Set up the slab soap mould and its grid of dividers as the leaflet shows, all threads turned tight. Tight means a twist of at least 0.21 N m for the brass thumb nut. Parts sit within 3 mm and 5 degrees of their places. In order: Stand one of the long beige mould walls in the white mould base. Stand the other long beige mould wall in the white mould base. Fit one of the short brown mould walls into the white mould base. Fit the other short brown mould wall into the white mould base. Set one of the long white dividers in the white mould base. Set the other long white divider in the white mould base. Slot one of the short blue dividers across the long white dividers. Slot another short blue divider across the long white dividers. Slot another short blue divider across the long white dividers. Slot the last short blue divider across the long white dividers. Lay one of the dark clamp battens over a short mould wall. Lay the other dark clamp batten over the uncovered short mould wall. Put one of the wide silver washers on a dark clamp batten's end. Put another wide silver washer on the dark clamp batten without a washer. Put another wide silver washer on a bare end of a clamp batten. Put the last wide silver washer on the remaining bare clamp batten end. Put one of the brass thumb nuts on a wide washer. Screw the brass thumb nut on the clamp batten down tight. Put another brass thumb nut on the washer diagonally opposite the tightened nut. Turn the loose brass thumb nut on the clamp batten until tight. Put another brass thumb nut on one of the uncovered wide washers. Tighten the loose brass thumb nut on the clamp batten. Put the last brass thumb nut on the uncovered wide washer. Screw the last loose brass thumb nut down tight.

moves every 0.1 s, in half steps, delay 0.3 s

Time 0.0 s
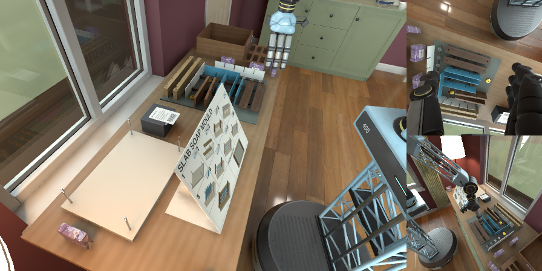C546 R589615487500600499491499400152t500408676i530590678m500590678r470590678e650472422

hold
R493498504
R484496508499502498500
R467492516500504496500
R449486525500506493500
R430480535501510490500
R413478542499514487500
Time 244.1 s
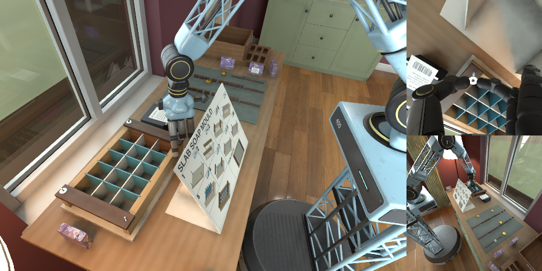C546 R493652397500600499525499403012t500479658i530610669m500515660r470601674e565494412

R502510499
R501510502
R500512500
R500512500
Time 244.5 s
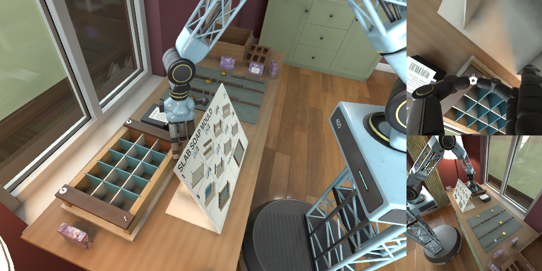C546 R493655397499600499525499403012t500479658i530610669m500515660r470601674e564495413

R500510500
R500510500
R500512500
R500512500
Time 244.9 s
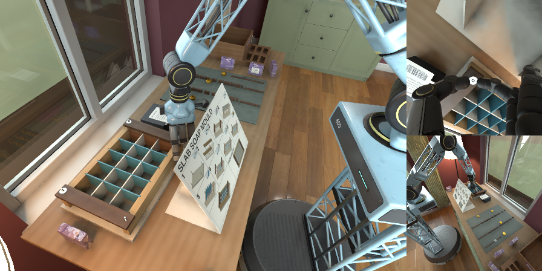C546 R493657397500600499525499403012t500479658i530610669m500515660r470601674e563496413

R500512500
R500508500
R500504500
hold
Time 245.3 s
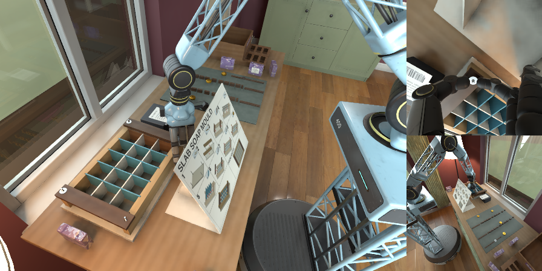C546 R493659397499600499525499403012t500479658i530610669m500515660r470601674e561498413

hold
Rm500497499
Rt500501500i500501500m500499500
Rt500499500m500501500
hold
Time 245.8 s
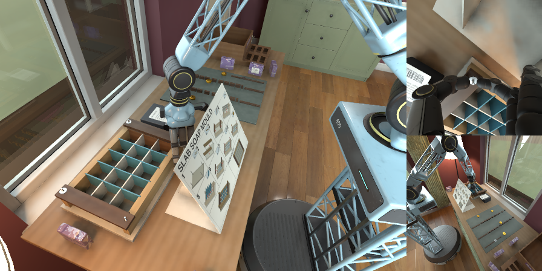C546 R493660397499600499525500403012t500479658i530610669m500515660r470601674e561498413

Rt500498500i500500501m500502500
Rt500498500i500500501
Rt500495500i500499501m500504500
Rt500492501i500506496m500507500r500510494
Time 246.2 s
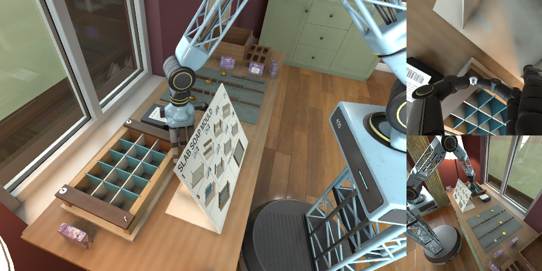C546 R493660397499600499525499403014t500478658i530611668m500516660r470601674e561498413

Ri500510492m500507500r500516490
Rt500494500i500507495m500504500r500516489
Ri500505496r500512491
Ri500505496r500509493
Rt500501500i500507494r500506495
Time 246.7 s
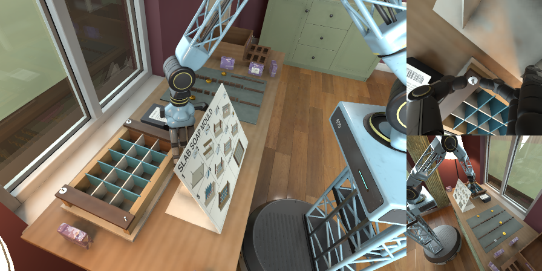C546 R493660397499600499525499403027t500472658i530614666m500523660r470613667e561498413

Rt500504500i500506494r500503497
Rr500502498
Ri500503497r500503497
R500498500i500503497r500504496
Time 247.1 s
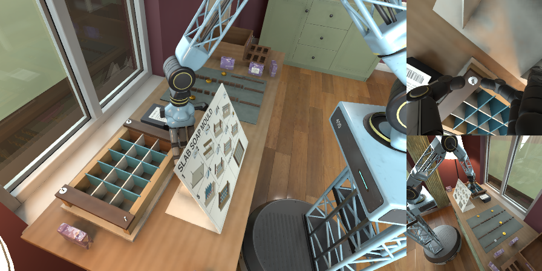C546 R493660397499600499525499403030t500470657i530622660m500523660r470623659e561498413

Ri500503497
R500494500i500503497r500504496
R500484500i500503497
R500468500500502500500t500501500i500503497
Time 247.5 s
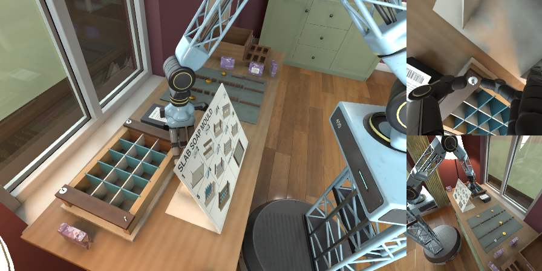C546 R493660397499600499525499403026t500474658i530620661m500523660r470622660e561498413

R501448502500506500500i500503497
R504430507500510500500i500507494
R512414518500516500500
R522412536500522500500i500508493
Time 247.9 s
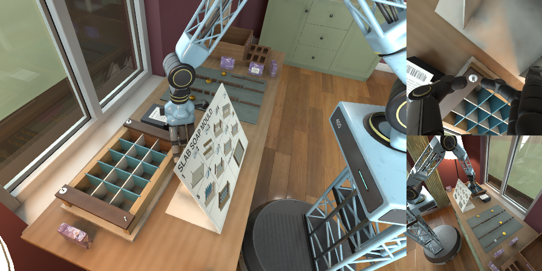C546 R493655397499600499524499403026t500474658i530618663m500523660r470622660e565494412

R537432562500528500500i500503497
R552460583499530498500
R558486596499532498500
R557502599499534498500
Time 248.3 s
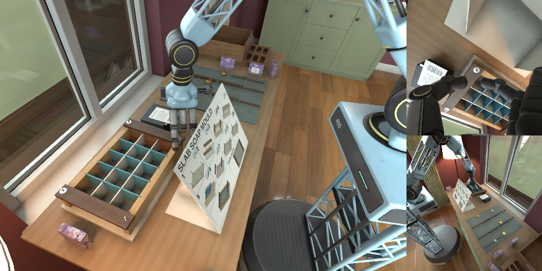C546 R496638403499600500511500401026t500474658i530625657m500523660r470622660e577483411

R559512598502536499500e536498531
R559512598502536499500e534500533
R560512600500536500500e532500529
R557510599500538500500e528502524
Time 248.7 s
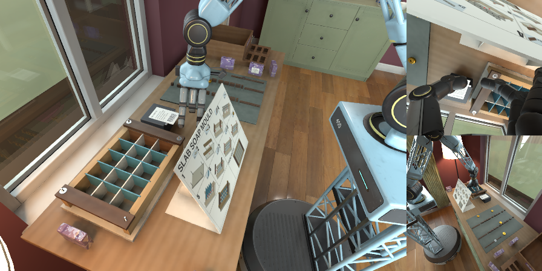C546 R507635422499600499487499401026t500474658i530625657m500523660r470622660e587481417

R557510595500538500500
R555510593502538499500
R554510591502538499500
R553510590500538500500
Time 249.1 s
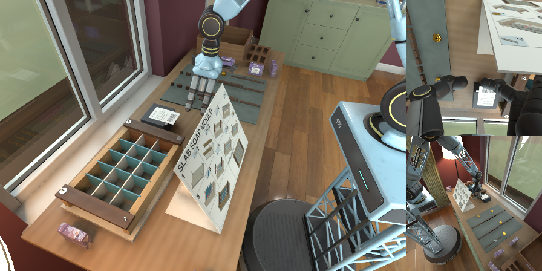C546 R519638443499600500461499408026t500474658i530625657m500523660r470622660e594481423

R553508590500538500500
R554508591502540499500
R553510590502540499500
R552510588500538500500
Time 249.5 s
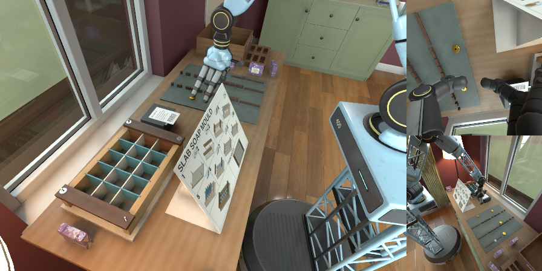C546 R531640462499600500437499422026t500474658i530625657m500523660r470622660e598483429

R556510590500538500500
R554508591500538500500
R554510591502538499500
R555510593502538499500
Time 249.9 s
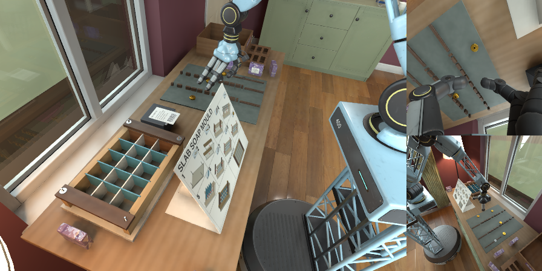C546 R542642481500600500417499443026t500474658i530625657m500523660r470622660e602486435

R557510595502538499500
R559510595500538500500
R558510596501536502500
R559512598501536502500
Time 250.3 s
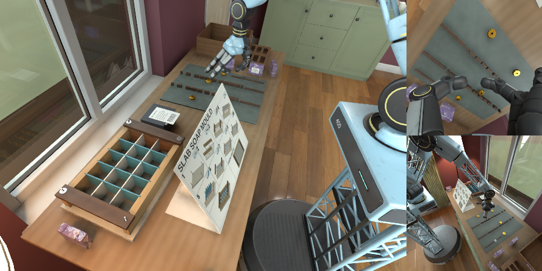C546 R553644501500600500405500469026t500474658i530625657m500523660r470622660e606491442

R559512598502534499500
R557520595502534499500
R552538588502532499500
R545562574503528501500
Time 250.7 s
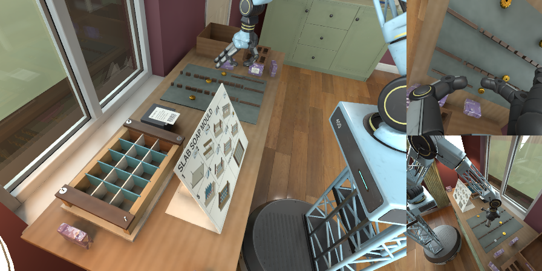C546 R565647521500600499400499495026t500474658i530625657m500523660r470622660e610499451

R531584554503526501500
R520588533501522502500
R506574513500516500500
R502552503502510499500
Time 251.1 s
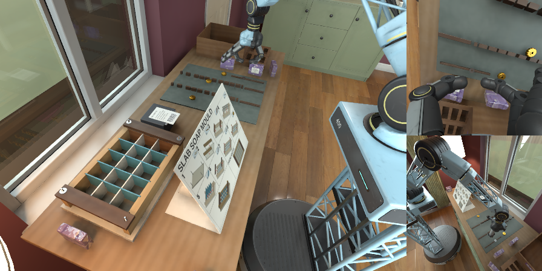C546 R575656538500600500402500517026t500474658i530625657m500523660r470622660e610512461

R497530499
R499514498
hold
hold
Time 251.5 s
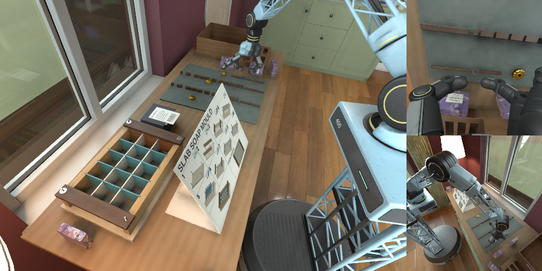C546 R577670541500600499404500528026t500474658i530625657m500523660r470622660e608520465

R499500498
hold
R500502500
R498504501
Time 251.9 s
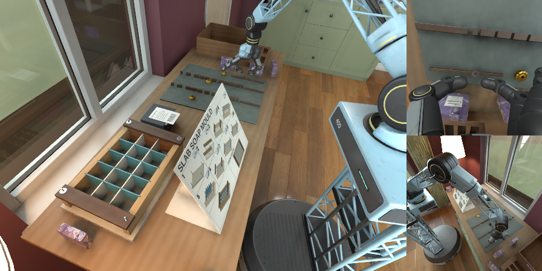C546 R577671541500600500404500528026t500474658i530625657m500523660r470622660e608520465

R496508501
R494510499
R497512499
R500512500
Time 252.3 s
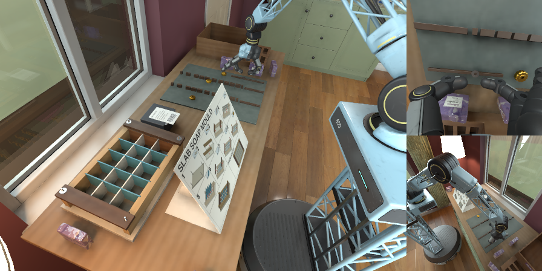C546 R576672542500600500404500528026t500474658i530625657m500523660r470622660e608521465

R502512499
R500510500
R499510498
R500512500
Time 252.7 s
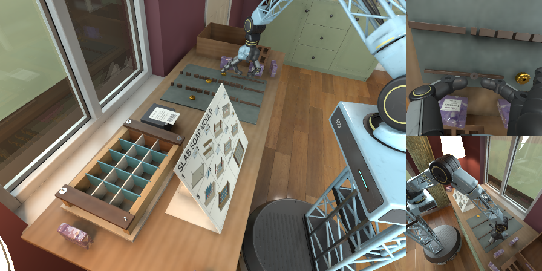C546 R576675541500600500404500528026t500474658i530625657m500523660r470622660e607523466

R500512500
R500512500
R499512498
R500512500
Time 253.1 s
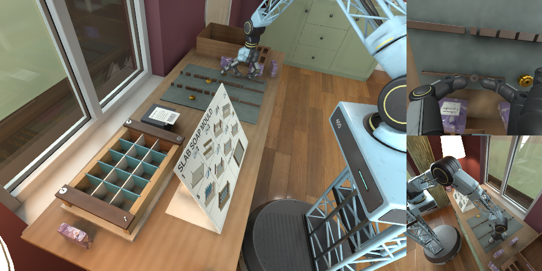C546 R576677541500600500404500528026t500474658i530625657m500523660r470622660e607524467

R500510500
R500500500
hold
hold
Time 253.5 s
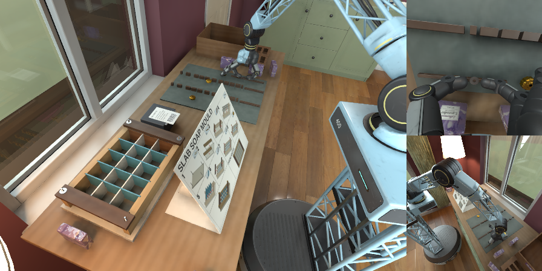C546 R576679541500600500404500528025t500475657i530625657m500523659r470622660e606526468

hold
Rt500500501
Rm500501501
Rm500500501r500503497
R500500500501498502500t500504500m500496500
Rt500505500m500495500
R502502499m500495500
Rt500503500m500495500
Rt500503500m500495500
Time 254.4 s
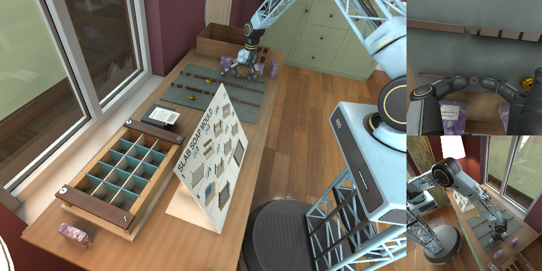C546 R576679542500600501404499527020t500477658i530625657m500520660r470621660e607526467

Rm500495500
Rt500500501m500499500
Rt500500499i500498502m500497498r500503497
Rt500502498i500493506m500495497r500499501
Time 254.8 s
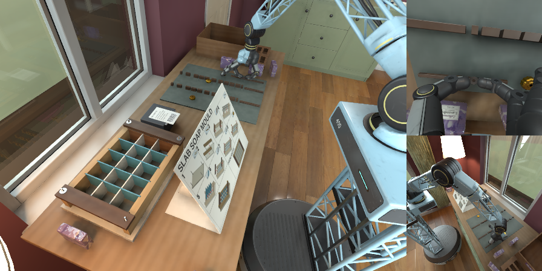C546 R576679541500600501404499527012t500480658i530625657m500516660r470621660e607526467

R500498500i500493506r500496503
R500494500t500503499i500492506m500495498r500494504
R500484500i500492506r500494504
R500474500i500492506r500492505
R499456498500498500500i500492505r500492505
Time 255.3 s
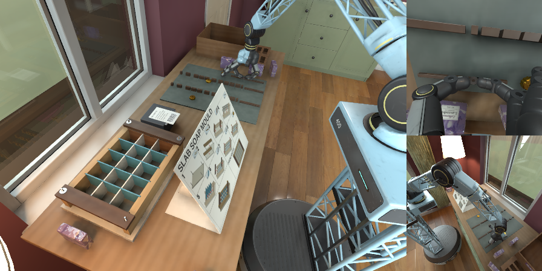C546 R576679541500600500404499527013t500480657i530620661m500515660r470619662e607526467

R498438497500496500500i500492505r500492505
R488422482500492500500i500493504r500492505
R474416462500488500500i500493504r500493504
R456432438499486498500
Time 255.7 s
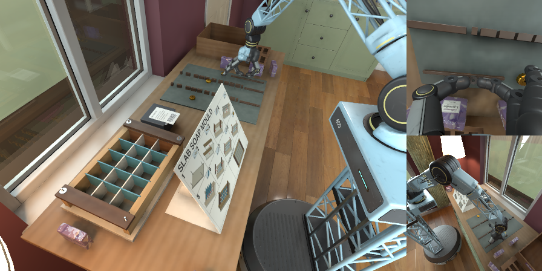C546 R576672541499600501403499526012t500480658i530609669m500515660r470608669e608519465

R443454423499484498500
R435476411497482499500
R433484408498480501500
R433488408500480500500
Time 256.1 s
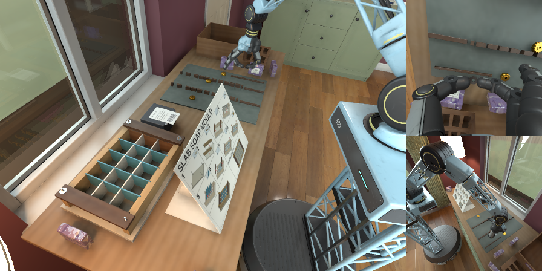C546 R569657532500600501402499518012t500480658i530601673m500515660r470601674e606506455

R433490408500480500500
R433492408499478498500
R433490408497478499500
R432488406498478501500
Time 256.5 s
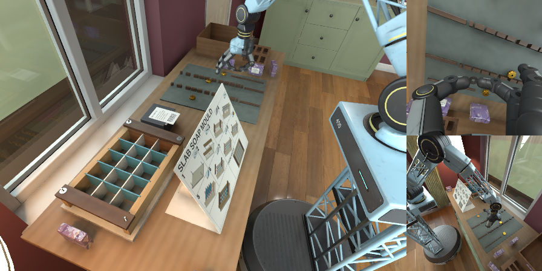C546 R556654513499600501400499504012t500480658i530601673m500515660r470600674e600498446

R433488408500476500500
R433490408500476500500
R433490408499476498500
R433490408499476498500
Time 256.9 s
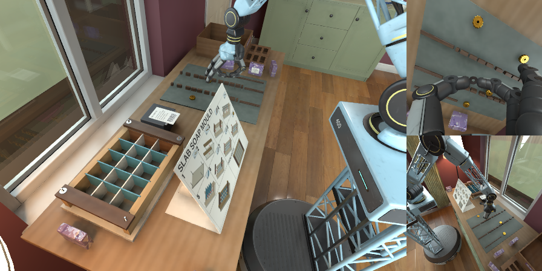C546 R542652493499600500401499487012t500480658i530601673m500515660r470600674e593493438

R433490408498474501500
R433490408498474501500
R437490407498474501500
R437490403500474500500
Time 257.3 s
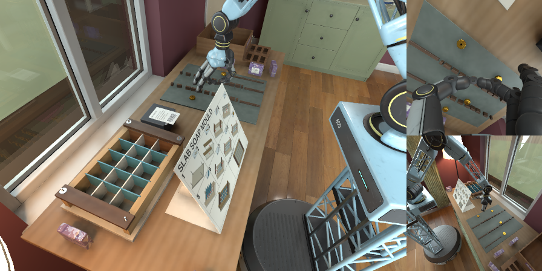C546 R528650474500600500405500470012t500480658i530601673m500515660r470600674e586490429

R438490404500474500500
R440490403500474500500
R443490401498472501500
R446490399498472501500
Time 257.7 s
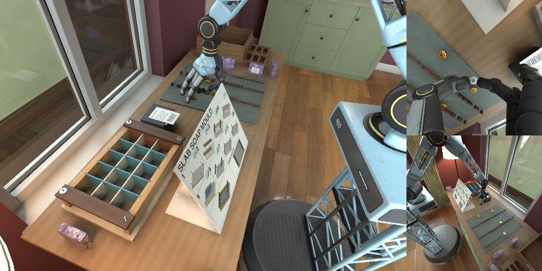C546 R515648454499600500412500452012t500480658i530601673m500515660r470600674e579488420

R449490399500474500500
R449490399500474500500
R451490395500474500500
R454488396500474500500
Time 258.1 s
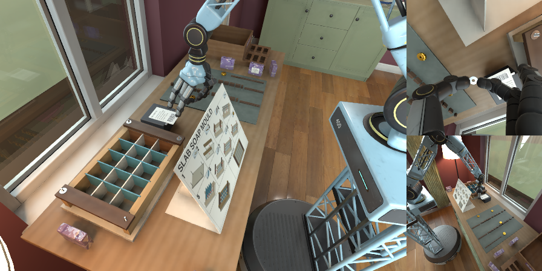C546 R503645433499600500423499436012t500480658i530601673m500515660r470600674e574486412

R456490395500474500500
R458490395498474501500
R462490393497474499500
R462490393500474500500
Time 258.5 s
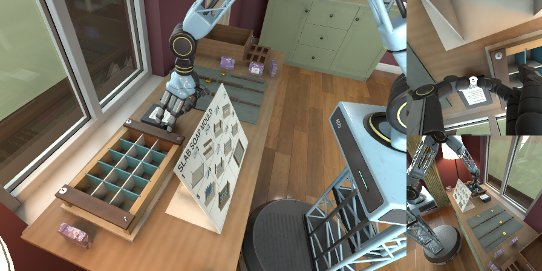C546 R493643412500600500437500422012t500480658i530601673m500515660r470600674e568486402

R461490391500474500500
R461490392500476500500e474510465
R461490396500476500500
R462490393498476501500
